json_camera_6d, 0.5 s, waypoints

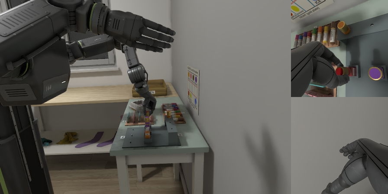R 26 -158 427, 75 -2 66, 60 45 -67, 81, tips 13 -10 103, 18 89 104, 3 90 105, -11 90 102, -24 88 86. L 11 80 878, -19 97 12, -80 -8 -60, 9, tips 13 -23 104, 13 -53 106, 5 -37 54, -8 -35 49, -18 -35 44. Base. Camera 398, -6 -96 -27
{"right": {"position": [0.026, -0.158, 0.427], "rotation": [0.280, -0.895, -0.347, 0.598, 0.446, -0.666], "gripper": 0.081, "thumb": [0.013, -0.010, 0.103], "index": [0.018, 0.089, 0.104], "middle": [0.003, 0.090, 0.105], "ring": [-0.011, 0.090, 0.102], "little": [-0.024, 0.088, 0.086]}, "left": {"position": [0.011, 0.080, 0.878], "rotation": [0.575, 0.213, -0.790, -0.796, -0.080, -0.600], "gripper": 0.009, "thumb": [0.013, -0.023, 0.104], "index": [0.013, -0.053, 0.106], "middle": [0.005, -0.037, 0.054], "ring": [-0.008, -0.035, 0.049], "little": [-0.018, -0.035, 0.044]}, "base": [0.000, 0.000, 0.000]}

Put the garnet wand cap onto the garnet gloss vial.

{"right": {"position": [0.026, -0.158, 0.427], "rotation": [0.280, -0.895, -0.347, 0.598, 0.445, -0.666], "gripper": 0.081, "thumb": [0.013, -0.010, 0.103], "index": [0.018, 0.089, 0.104], "middle": [0.003, 0.090, 0.105], "ring": [-0.011, 0.090, 0.102], "little": [-0.024, 0.088, 0.086]}, "left": {"position": [0.010, 0.081, 0.877], "rotation": [-0.609, 0.269, -0.746, -0.779, -0.381, 0.498], "gripper": 0.000, "thumb": [0.014, -0.031, 0.103], "index": [0.014, -0.044, 0.103], "middle": [0.005, -0.038, 0.054], "ring": [-0.008, -0.034, 0.049], "little": [-0.018, -0.034, 0.044]}, "base": [0.000, 0.000, 0.000]}
